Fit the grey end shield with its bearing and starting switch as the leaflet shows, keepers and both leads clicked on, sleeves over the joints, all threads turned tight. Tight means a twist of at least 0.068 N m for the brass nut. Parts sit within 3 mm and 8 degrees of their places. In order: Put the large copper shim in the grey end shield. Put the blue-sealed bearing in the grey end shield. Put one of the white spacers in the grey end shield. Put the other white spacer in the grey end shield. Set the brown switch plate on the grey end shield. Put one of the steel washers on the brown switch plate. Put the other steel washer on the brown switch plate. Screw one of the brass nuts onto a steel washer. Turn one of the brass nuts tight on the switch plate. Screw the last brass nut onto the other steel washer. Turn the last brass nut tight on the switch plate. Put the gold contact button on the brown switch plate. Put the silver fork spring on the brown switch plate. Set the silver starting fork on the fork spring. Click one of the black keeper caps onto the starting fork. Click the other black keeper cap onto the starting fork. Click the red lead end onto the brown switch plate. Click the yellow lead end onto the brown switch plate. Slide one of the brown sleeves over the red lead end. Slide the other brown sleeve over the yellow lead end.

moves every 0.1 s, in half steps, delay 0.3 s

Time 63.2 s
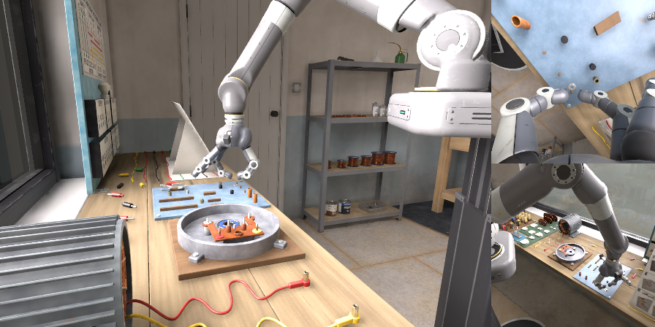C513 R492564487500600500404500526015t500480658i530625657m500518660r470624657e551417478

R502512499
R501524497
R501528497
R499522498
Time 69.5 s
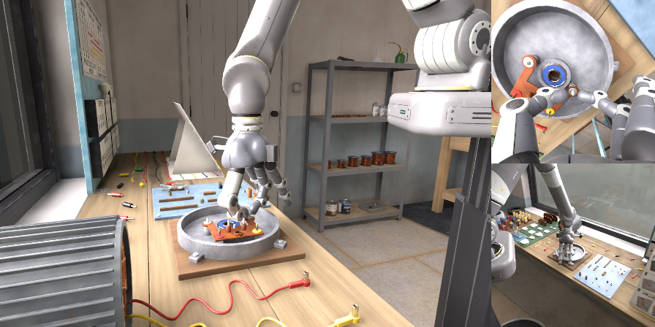C513 R502560399502600500559499580015t500480658i530617664m500518660r470618662e547404404

R445498561498450501500r500503498
R432504574498430501500e464520575
R429506577500416500500i500502498e462526583
R434506573500410500500
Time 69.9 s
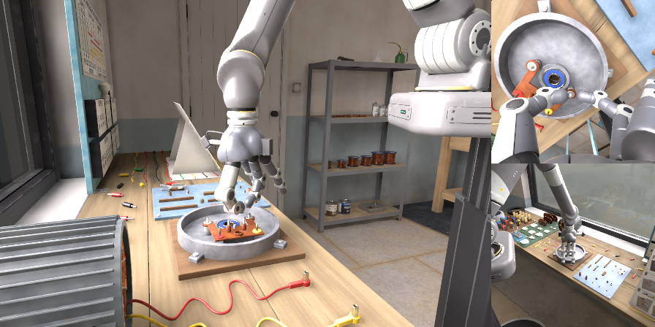C513 R496557405502600501546498589015t500480658i530624658m500518660r470624657e545404410

R437506568498410501500
R439506567498410501500
R440504564498410501500
R441504563498412501500
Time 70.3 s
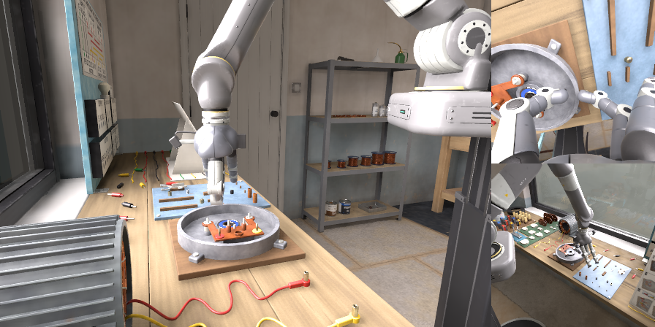C513 R479559423501600501474499597015t500480658i530623659m500518660r470625657e538411428

R443506562498414501500
R443506562500416500500e487546571
R441506563500420500500e489552570
R439506567498424501500
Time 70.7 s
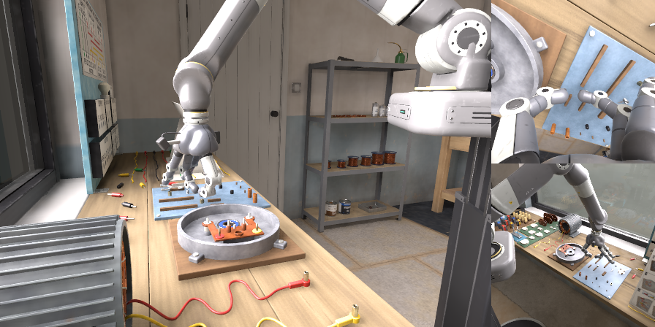C513 R468560436500600501424500565015t500480658i530623659m500518660r470625657e533419444

R436506569498426501500
R443506562500440500500
R456504549500460500500
R472502531501478502500
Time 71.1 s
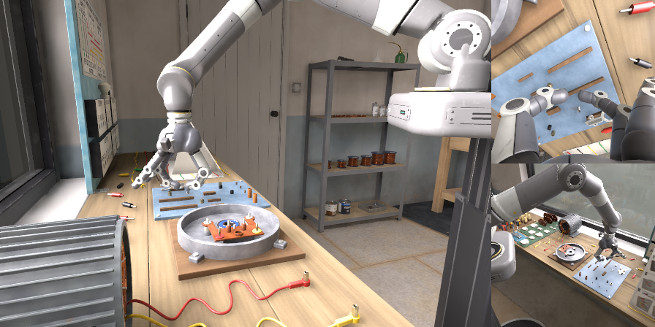C513 R452561452500600500400500501015t500480658i530623659m500518660r470625657e530432458

R484502516501492502500
R492500506
R497500502
hold
